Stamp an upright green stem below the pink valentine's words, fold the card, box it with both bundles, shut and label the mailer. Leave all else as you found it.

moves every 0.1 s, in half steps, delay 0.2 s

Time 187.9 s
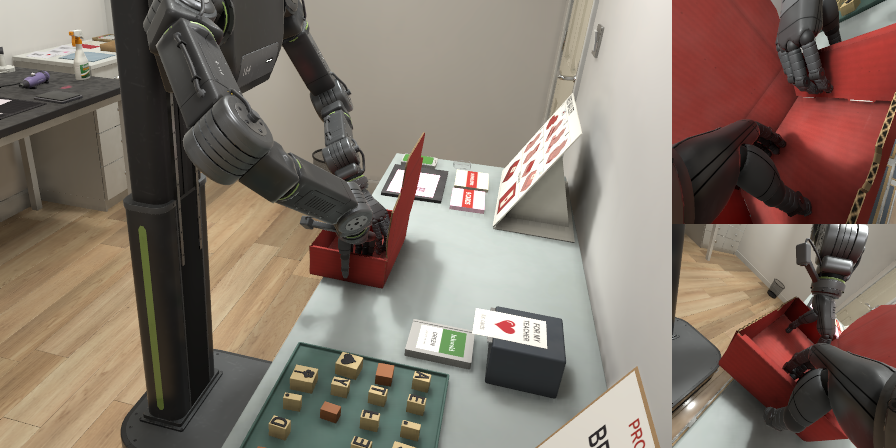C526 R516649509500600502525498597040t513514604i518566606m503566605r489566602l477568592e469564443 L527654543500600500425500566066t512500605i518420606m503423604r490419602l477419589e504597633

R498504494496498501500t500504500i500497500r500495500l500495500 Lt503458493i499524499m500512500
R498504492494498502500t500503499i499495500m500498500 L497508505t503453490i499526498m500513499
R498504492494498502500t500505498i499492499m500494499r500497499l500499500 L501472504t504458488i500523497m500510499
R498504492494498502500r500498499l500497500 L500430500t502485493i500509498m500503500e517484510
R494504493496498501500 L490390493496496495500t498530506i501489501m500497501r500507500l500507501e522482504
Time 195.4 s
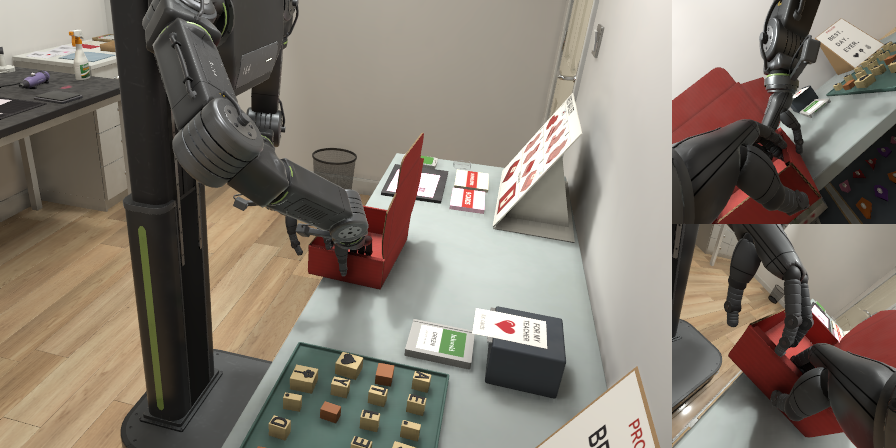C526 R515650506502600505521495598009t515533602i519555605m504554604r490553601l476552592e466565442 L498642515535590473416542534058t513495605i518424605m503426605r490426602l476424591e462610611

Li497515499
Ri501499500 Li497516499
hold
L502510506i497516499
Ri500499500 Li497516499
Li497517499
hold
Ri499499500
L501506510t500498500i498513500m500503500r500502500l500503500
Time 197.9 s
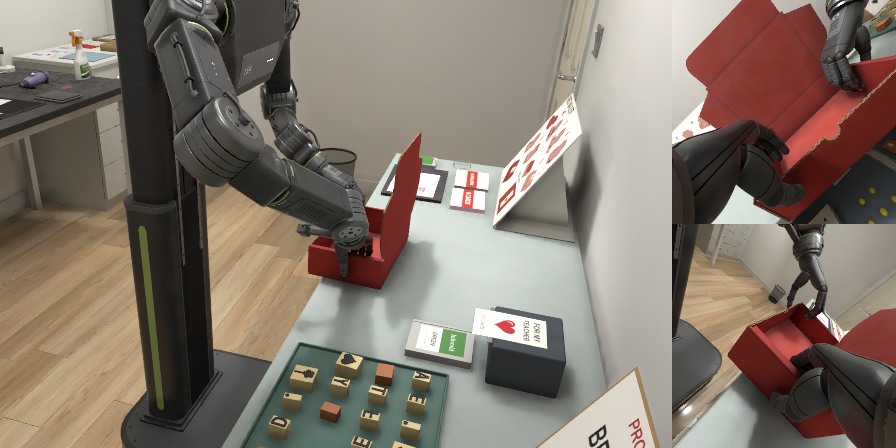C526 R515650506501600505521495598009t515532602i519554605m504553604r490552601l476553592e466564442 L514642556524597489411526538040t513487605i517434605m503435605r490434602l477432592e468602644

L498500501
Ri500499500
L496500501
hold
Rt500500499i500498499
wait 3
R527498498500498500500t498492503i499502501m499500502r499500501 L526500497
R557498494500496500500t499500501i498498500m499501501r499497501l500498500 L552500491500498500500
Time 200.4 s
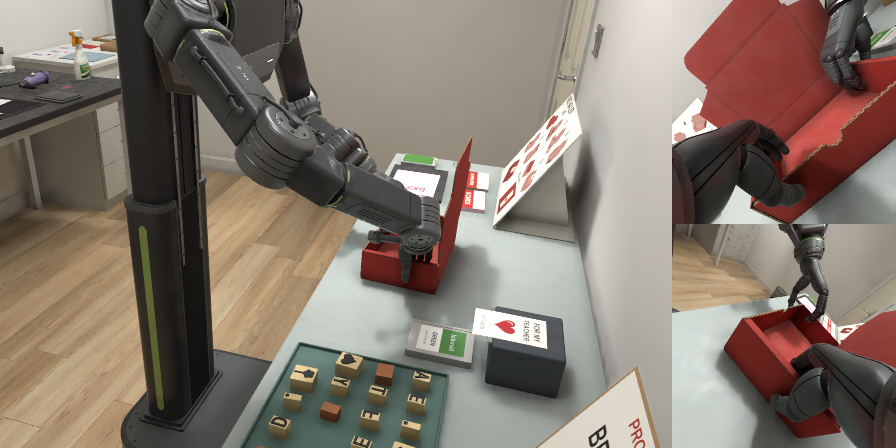C526 R545650503501600505515495599009t513529604i517551605m503551605r489546602l477548592e484570456 L542643552524597491409526534040t513487605i517434605m503435605r490434602l477432592e484604635

Rt500499500i500502500m500502500r500503500l500503500 L523438508502504508500
R493478504496506501500t500498499i500503500m500503499r500503500l500503500 L551444510505494517500
R481444508490516503500t500497500i500503500m500503500r500503500l500503500 L570464513507484525500
R470418498488522503500t500490500i500508500m500509500r500509500l500508500 L578486519511480530500
R461414480492524502500t500486501i500511500m500512500r500513500l499515500 L582500524511478532500
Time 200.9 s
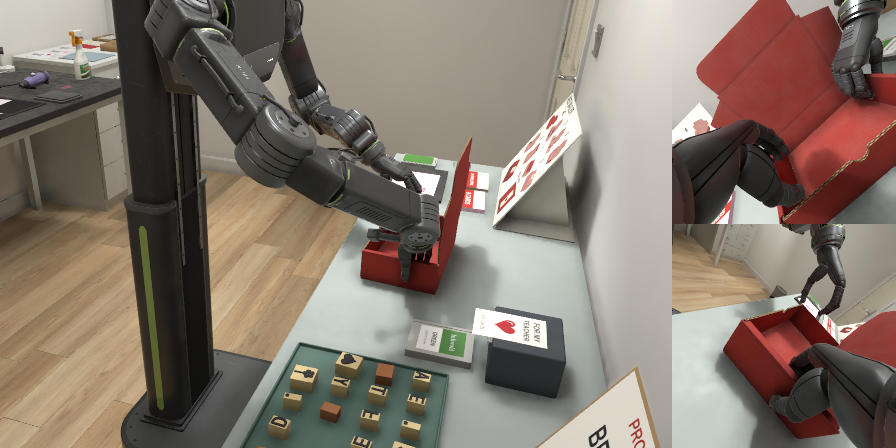C526 R544648504501600504516496599013t513528603i517554605m503553604r489550602l477551592e484570455 L546633554518598492409520536040t513487605i517434605m503435605r490434602l477432592e490602638

R462440469496518501500m500510500 L567514522510482526500
R473478472r500509500l500509499 L544530514507488517500
R485510484t500497500 L521540506
R493524492502502501500 L505540503
R497522497 L501532502
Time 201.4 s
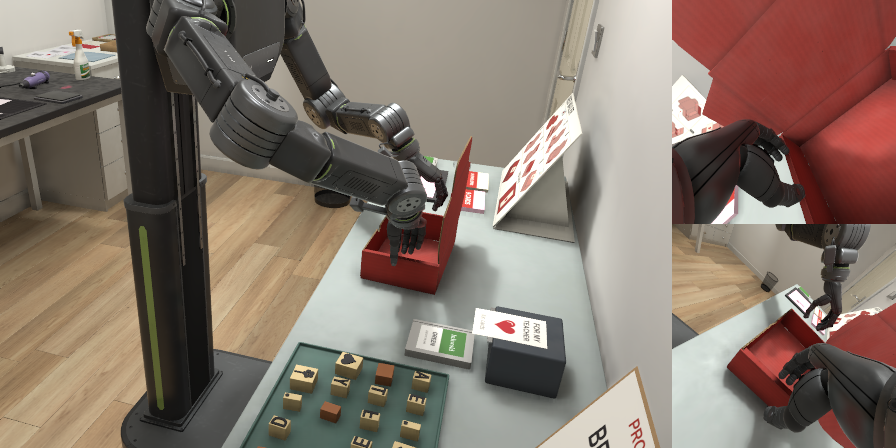C526 R538636499500600499529501596038t513514604i517565605m503565605r489564602l477567592e477558445 L560635558500600500403500525040t513487605i517434605m503435605r490434602l477432592e500600631

R495516497500500500500
R498514499m500500501
Ri501500501
hold
Rm500501501
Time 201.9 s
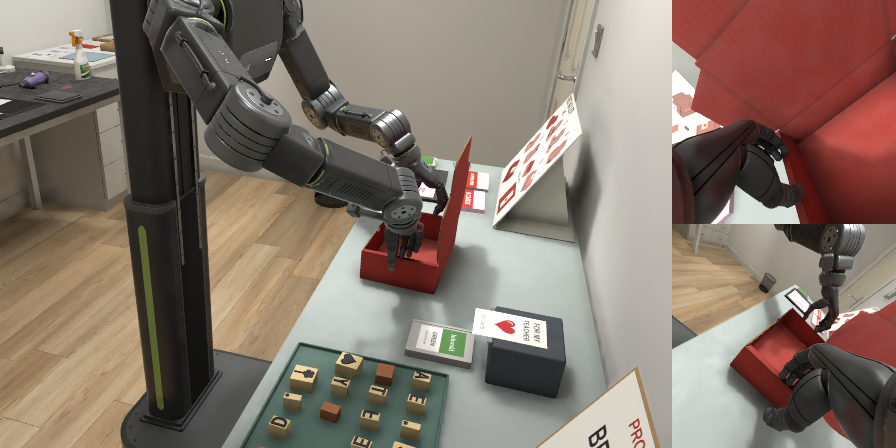C526 R538638499501600501529499596040t513513604i517566604m503565605r489566602l477568591e476560445 L560638558500600500403500524040t512487604i518434605m503435605r490434602l477432592e500600629

Ri501501501 Li500501501
R499512498m500501501 L499512504t501503501i500497501m501496501r500497500l500497500
R499502496i501501501 L500480506500506500500t501510500i500490500m501489500r500491500l500492500e511490516
R497490497i501501501 L503448510502512499500t501517500i500484500m501482500r500488500l500490499
R497478497 L511440516503524495500i500484499
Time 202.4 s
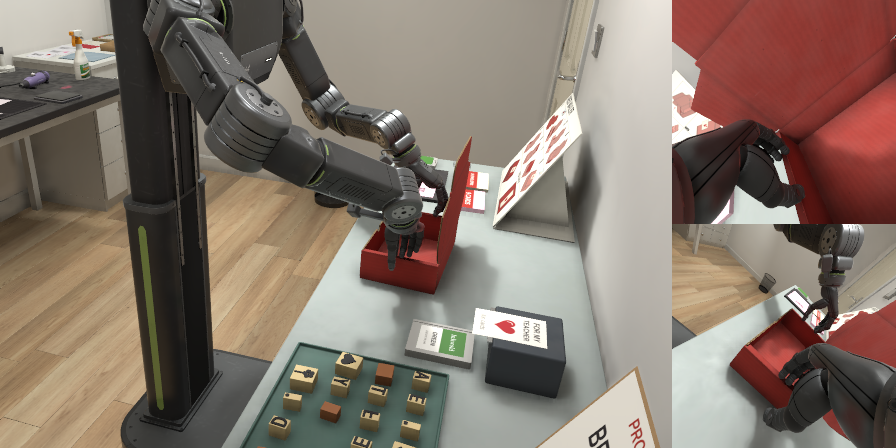C526 R538638499501600502529498596040t513513604i518565605m503565605r489566602l477568591e476560445 L560638558500600500403500525040t513487605i518434606m503434605r490432602l477430592e500600630

R494468500496500501500 L512452521504536493500t500505500i500494500m500496500l500496498
R492460500 L512476526504544493500t499499500i500501500m499502500
R491460498i499499499m500500499 L514490527504546491500i500504500
R491464496498500501500 L517498528504546491500
R490468495 L519504528506546492500t500499500m500501500
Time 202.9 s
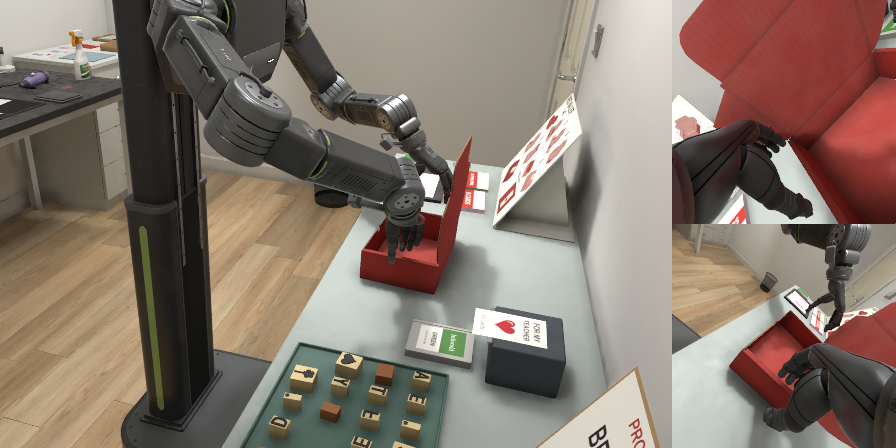C526 R537633498500600499529501596041t513513604i519566606m503566606r489566602l477568591e475557443 L563630561504600502410502544069t513501605i518420605m503420605r490421602l477423591e504595637

R484476488496498501500 L519506528506546492500
R477482484496498501500 L519506528506548492500
R472486481494498502500 L517506528506548492500
R469488480494500502500 L517504528506548492500
R469490480494500502500 L517504528504546493500
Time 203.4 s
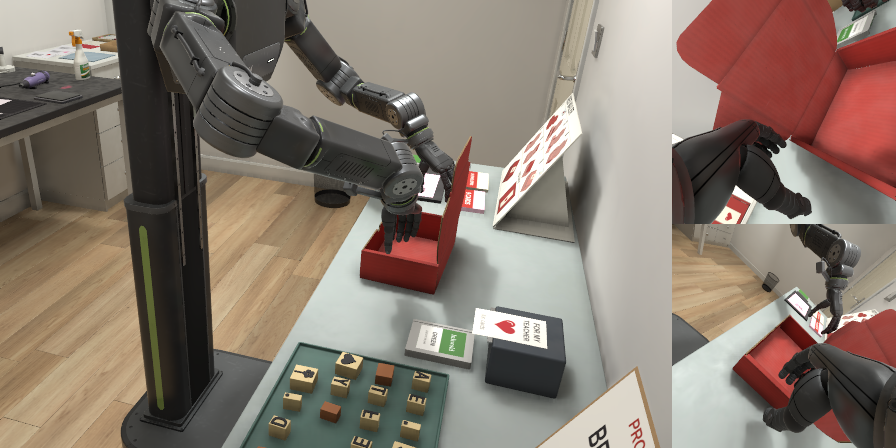C526 R535627496500600497529503596040t513513604i518565605m503566605r489566602l477568591e472553440 L567631567511599504431504572066t513500605i518422605m503421605r490421602l477423591e508588646

R469490480494498502500 L519504528504546491500
R469490480495498504500 L517504528504546491500
R469490480495498504500 L517504528506546492500
R469490480494498502500 L519504528506546492500
R469492480494498502500 L519504528506548492500
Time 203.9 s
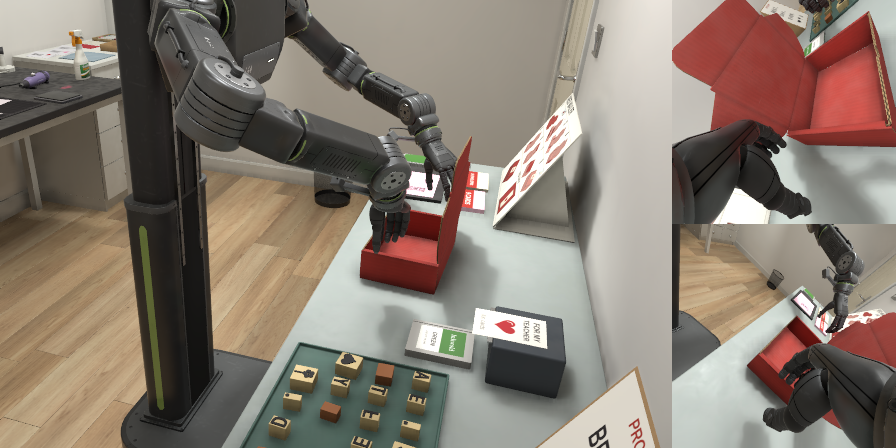C526 R528625491498600493528507596040t513513604i518565605m503566605r489566602l477568591e467550437 L571632573518598503459505591066t513500605i518422605m503421605r490421602l477423591e511579653

R469492478492500502500 L519506528506548492500
R469492478 L517504528504548491500
R469492478494498502500 L517504528504546491500
R470492482494498502500 L516504527504544493500
R477496486 L511502518505532494500
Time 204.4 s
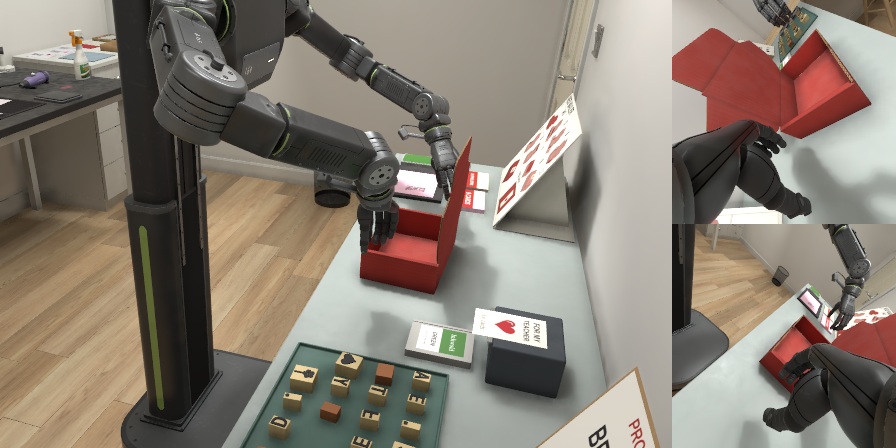C526 R523624486497599489527511596040t513513604i518565605m503566605r489566602l477568591e462548435 L575633578525597500492502600066t513500605i518422605m503421605r490421602l477423591e515573654

hold
L501500504
hold
R498498501
hold
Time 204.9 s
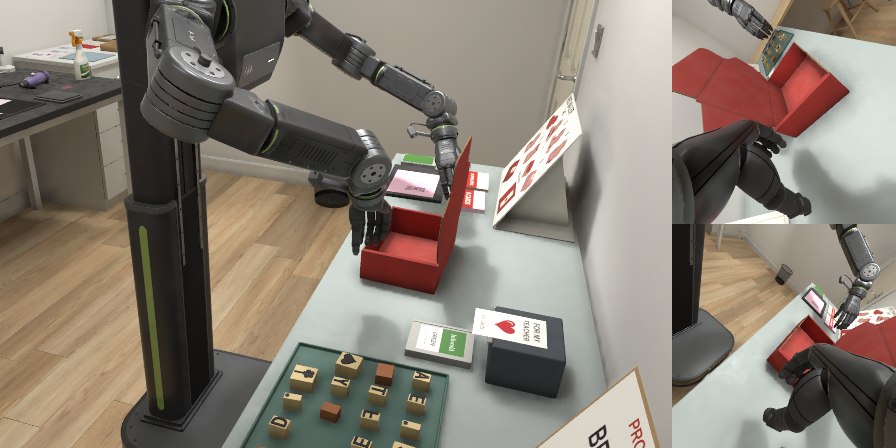C526 R519623484497599487526514595040t513513604i518565605m503566605r489566602l477568591e458547434 L577634581527596498509500600066t513500605i518422605m503421605r490421602l477423591e517572654

hold
L498498501
R498498499
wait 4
B500505500
B500513500
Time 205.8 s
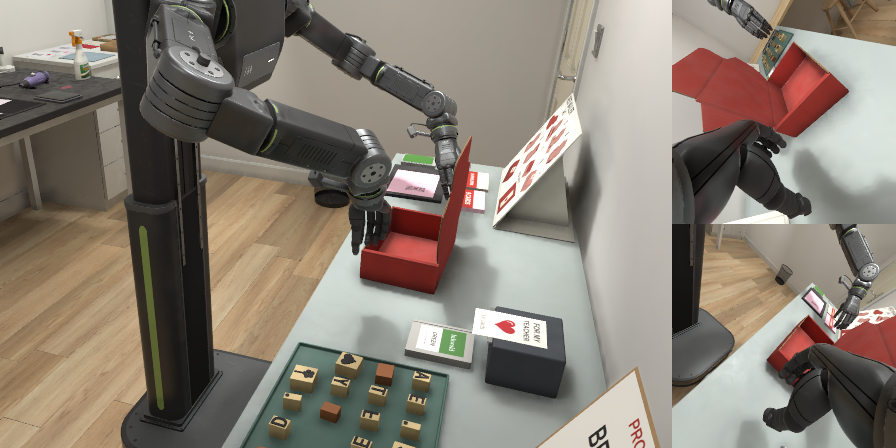C526 R519623484497599487526514595040t513513604i518565605m503566605r489566602l477568591e458546434 L577634581527596498509500600066t513500605i518422605m503421605r490421602l477423591e517572654

B500521500
B500530500
B500539501
B500546501
B500551500
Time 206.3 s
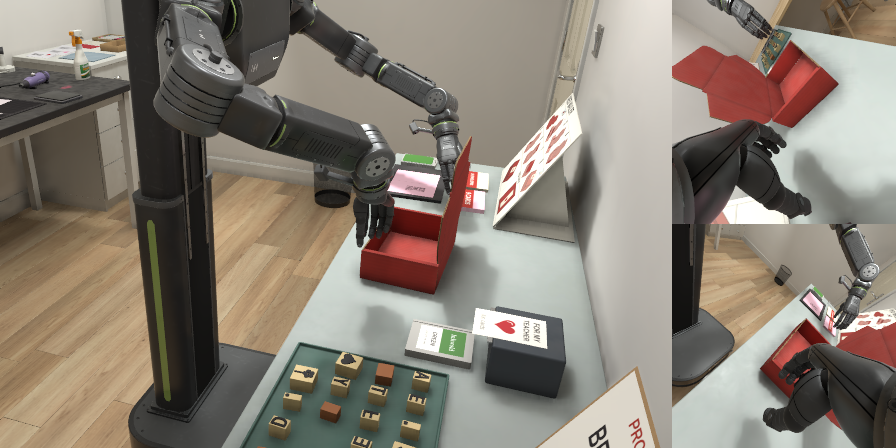C526 R522623494497599487526513596040t513513604i518565605m503566605r489566602l477568591e460546442 L580634591527596498509499600066t513500605i518422605m503421605r490421602l477423591e519572662

B500556500
B500561500
B501564501
B501565501
B500565501
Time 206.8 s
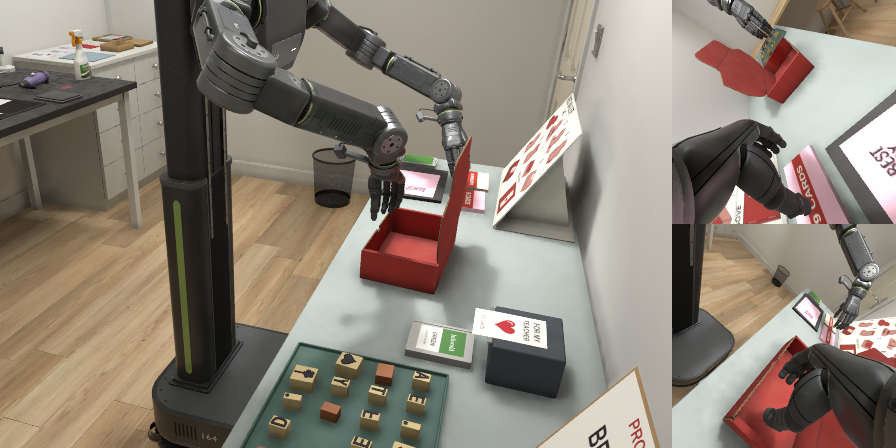C526 R530623523497599487526513596040t513513604i518565605m503566605r489566602l477568591e468546470 L588634621527596498509500600066t513500605i518422605m503421605r490421602l477423591e527572690

B500564500
B500562500
B500559500
B500554501
B500548501
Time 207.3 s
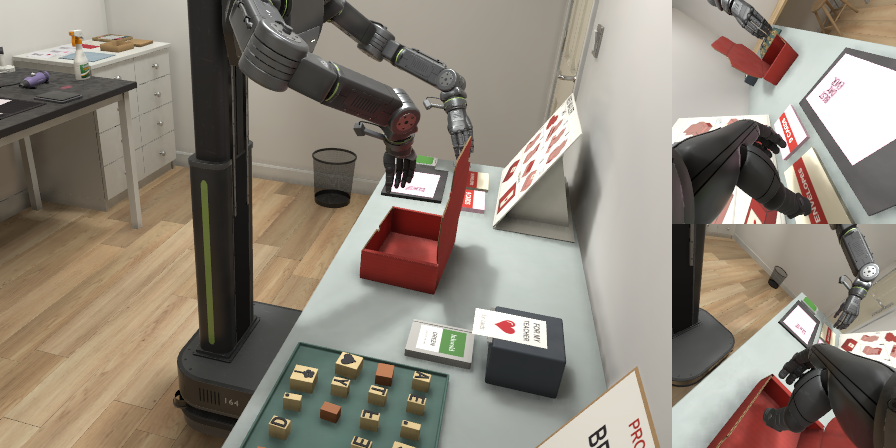C526 R540623557497599487526514596040t513513604i518565605m503566605r489566602l477568591e478546504 L597634655527596498509500600066t513500605i518422605m503421605r490421602l477423591e536572724

B500541500
B500533500
B500525500
B500516500
B500507500
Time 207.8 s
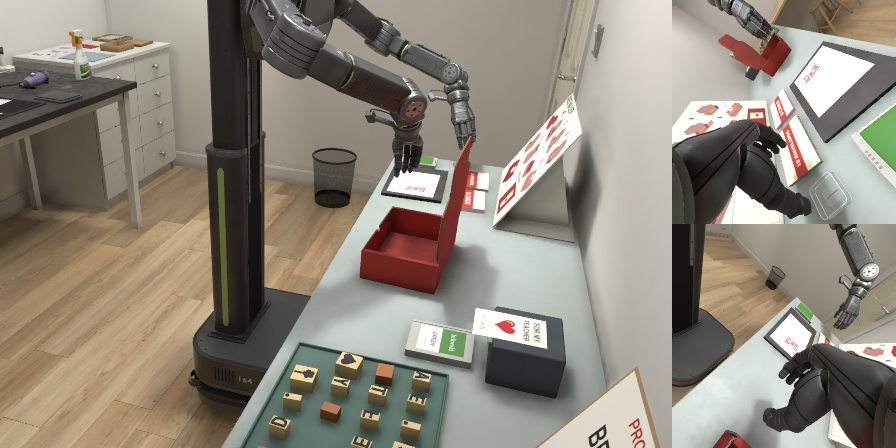C526 R546623580497599486526514596040t513513604i518565605m503566605r489566602l477568591e484546528 L603634678527596498509500600066t513500605i518422605m503421605r490421602l477423591e542572748

hold
hold
L501534504t500496500i500505500m500505500r500504500l500502501
L508568512
L508584512500502500500t500496500r500504500
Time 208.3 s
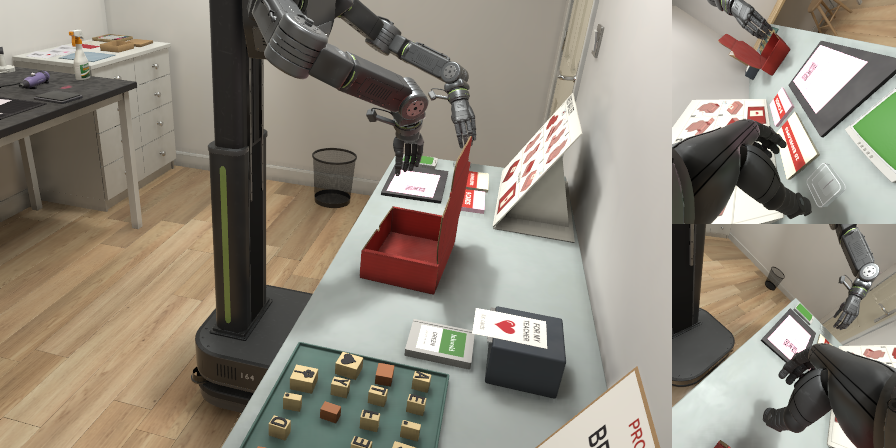C526 R547623582497599487526514596040t513513604i518565605m503566605r489566602l477568591e486546532 L604634680527596498509500600065t513500605i518422605m503422605r490421602l477423591e544572752

L505576509t500492500i500505500m500502500
L501564504t500499500i500500501
L499550502i500499500
L496532501
L496516501
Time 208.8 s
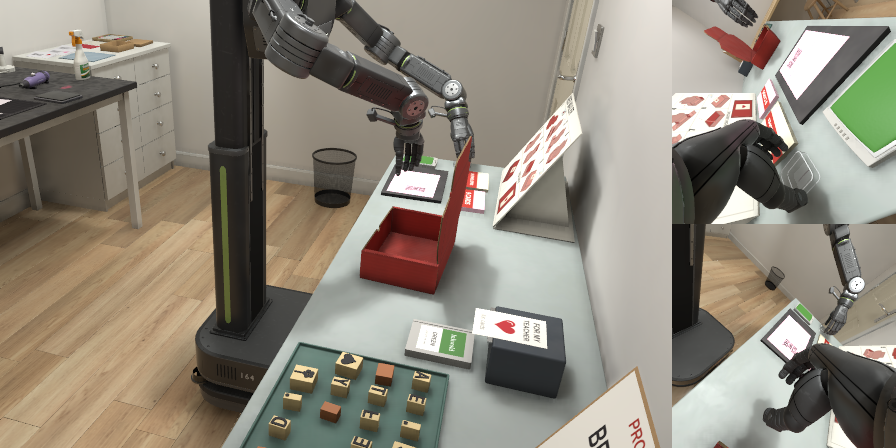C526 R547623582497599487526514596040t513513604i518565605m503566605r489566602l477568591e486546532 L605649681527596497510500600054t513493605i518427606m503427605r490426602l477425592e543579747

hold
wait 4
L500496500
L501496502
hold
hold
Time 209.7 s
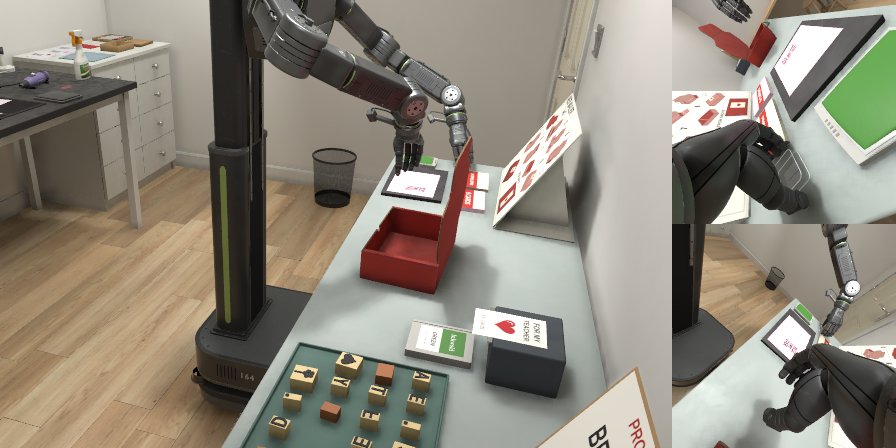C526 R547623582497599487526514596040t513513604i518565605m503566605r489566602l477568591e486546532 L605652682527596498510500600056t512495605i518427605m503427605r490426602l477425592e542581745

hold
Lt500498500i500503500m500503500r500502500l500502500
Lt500496500i500505500m500505500r500504500l500505500
Lt500496500i500505500m500505500r500505500
Lt500496500i500505500m500505500r500505500l499504500
Lt500496500i500505500m500505500r500505500l499505500
Lt500496500i500505500m500505500r500505500l500505500
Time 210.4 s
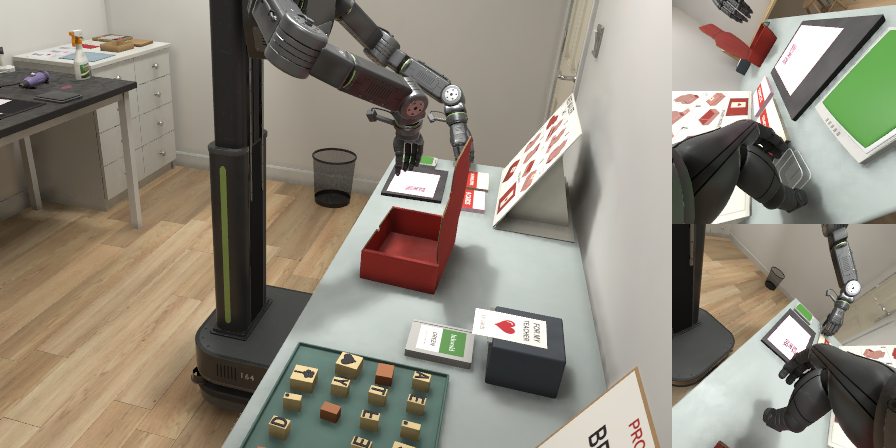C526 R547623582497599487526514596040t513513604i518565605m503566605r489566602l477568591e486546532 L606652682527596498510500600048t513492605i518431605m503431605r490430602l478429592e543581745

Lt500496500i500505500m500505500r500505500l500505500
Lt500500499i500505500m500501500r500505500l500505500
Lt500491499m500502499r500505500l500504500
Lt502474494i500511497m500506498
Lt504459486i499519495m500510497
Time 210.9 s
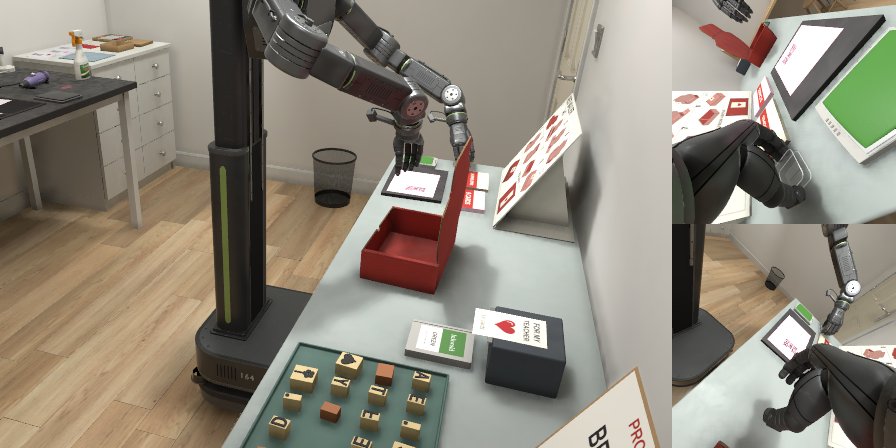C526 R547623582497599487526514596040t513513604i518565605m503566605r489566602l477568591e486546532 L605652682527596498510500600040t513489605i518437605m503437606r490437602l477437592e543581745

Lt504458483i499522493m500512496r500507498
Lt504458482i499525492m501515495l500502500
Li500526492l500503500
hold
hold
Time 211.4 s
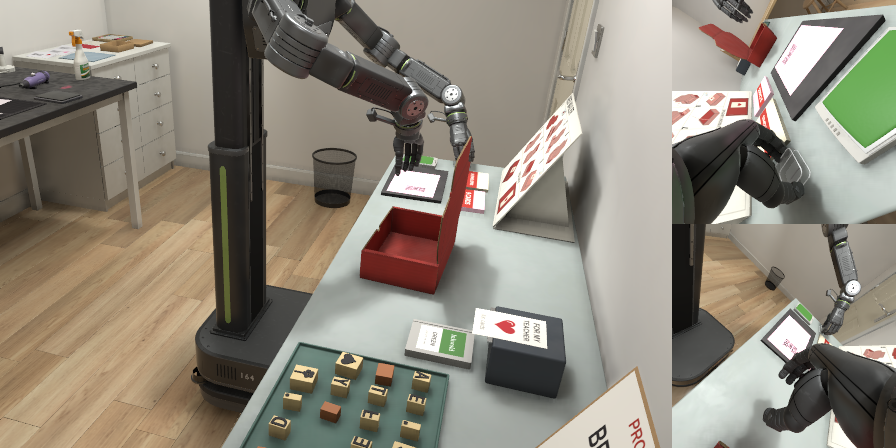C526 R547623582497599487526514596040t513513604i518565605m503566605r489566602l477568591e486546532 L606652682527596498510500600035t514485604i517437605m503437605r489440602l477440592e543581745

hold
L488456503
L475420507500502500500
L438418518499508498500
L399448525500514500500
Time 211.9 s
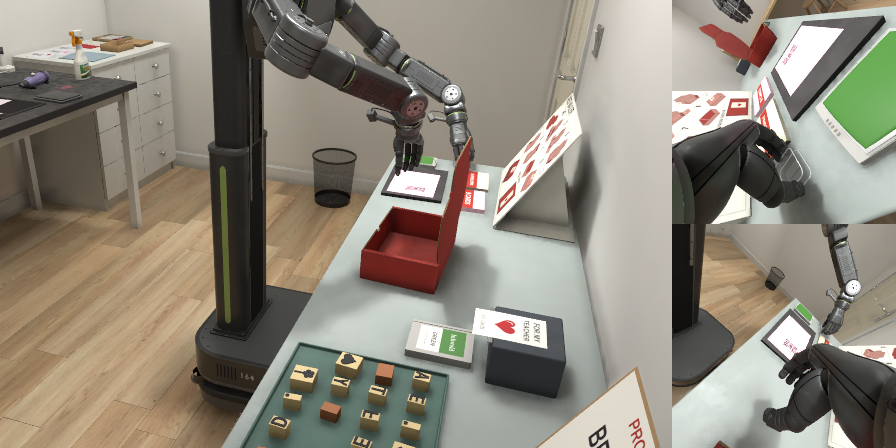C526 R547623582497599487526514596040t513513604i518565605m503566605r489566602l477568591e486546532 L605651682527596498509500600035t514485604i518437605m504437605r489440602l477442592e542580746

L371478530500518500500e452456578
L361496531499518502500
L371520529499518502500
L391540525499516502500t502459482
L426550517
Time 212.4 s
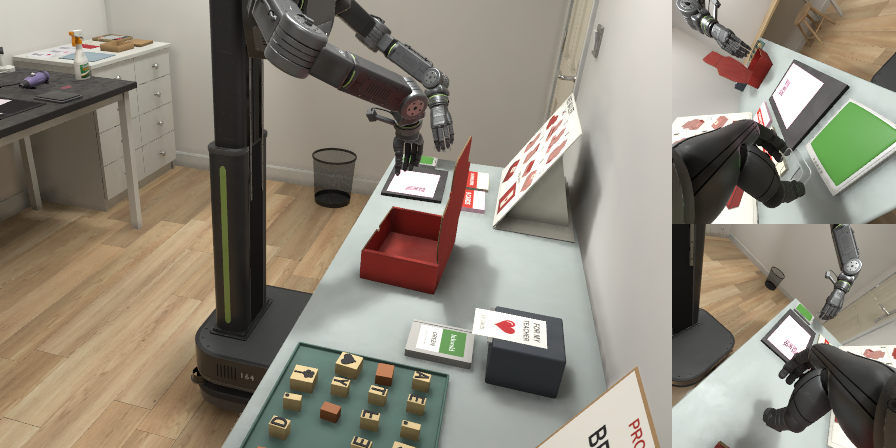C526 R547623582497599487526514596040t513513604i518565605m503566605r489566602l477568591e486546532 L587640686528596496518499598035t514485604i518437605m504437605r489440602l477442592e535571761

L459548510
L484532502
L493510498
L493472490
L488440472
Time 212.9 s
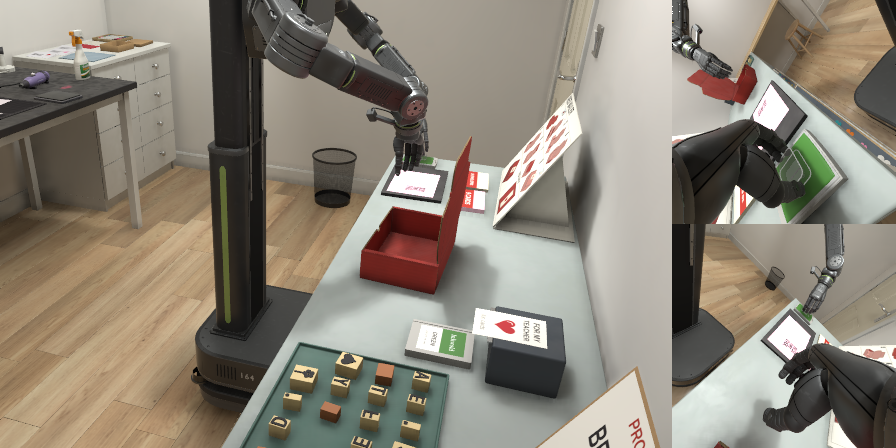C526 R547623582497599487526514596040t513513604i518565605m503566605r489566602l477568591e486546532 L572649689527596493524500597035t514485604i518437605m504437605r489441602l477442592e529570765

L476438438
L461458407
L453482387
L450492377t501458482m500514496r501506499
L450496375
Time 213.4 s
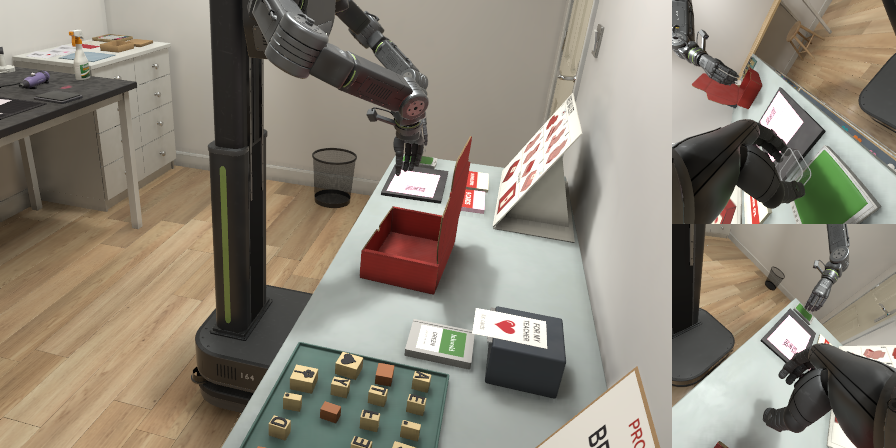C526 R547623582497599487526514596040t513513604i518565605m503566605r489566602l477568591e486546532 L569641681527596493525500597035t514485604i518437605m504437605r489440602l477442592e530570764

L449498373
L449498373
L449498373
L449498373
L451498381500502500500
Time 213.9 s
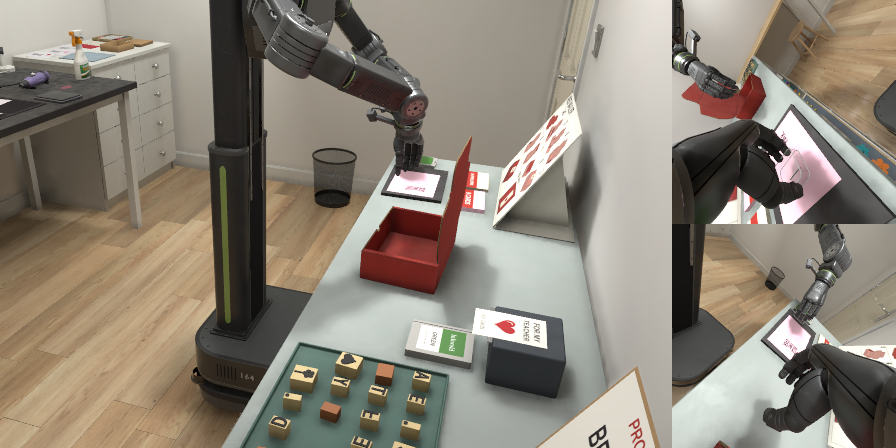C526 R547623582497599487526514596040t513513604i518565605m503566605r489566602l477568591e486546532 L560640655526596494525500597036t511485604i518437605m503437606r490439603l477442592e533585749

L463496415
hold
Lt505459482m500516495r501508498
L496498499
hold
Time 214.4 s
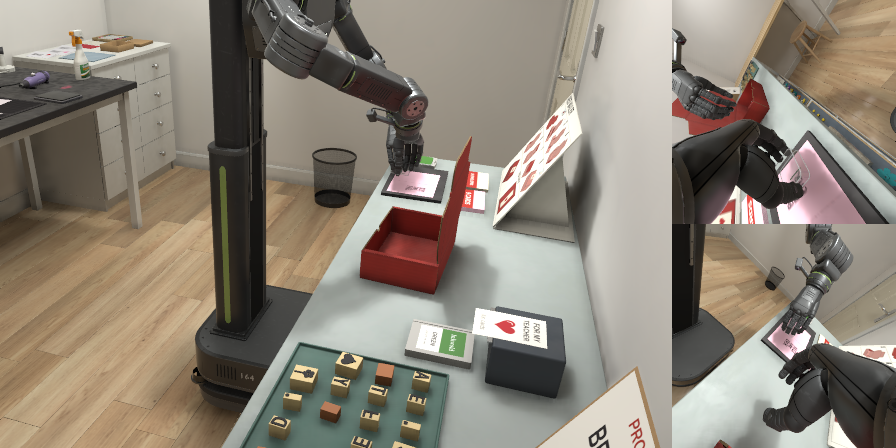C526 R547623582497599487526514596040t513513604i518565605m503566605r489566602l477568591e486546532 L552640633526596494525499597036t511485604i518437605m503437606r490439603l477442592e534595731

hold
hold
hold
L499500502
hold
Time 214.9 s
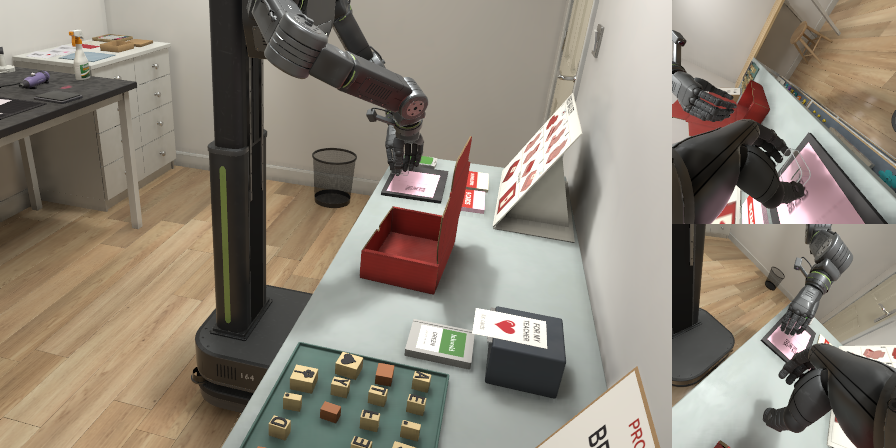C526 R547623582497599487526514596040t513513604i518565605m503566605r489566602l477568591e486546532 L551640633526596493525500597035t513485604i518437605m503437606r490440602l477442592e533596731

hold
L499534502
L499564504
L499570504
L499552504499500498500
L499528502
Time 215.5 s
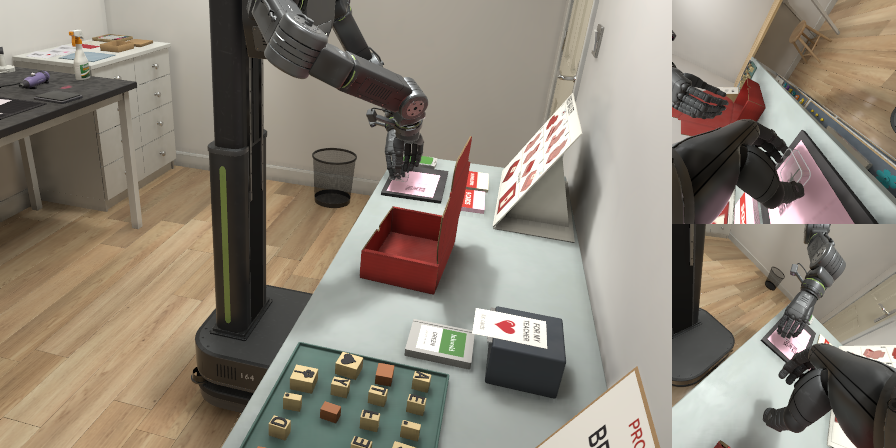C526 R547623582497599487526514596040t513513604i518565605m503566605r489566602l477568591e486546532 L551647633526596494525500597035t513485604i518437605m503437606r490440602l477442592e532596730

L499506502
L504470505t504458482m501514495r500505499
L512434511501498502500
L537426533501496502500
L563444561500494500500
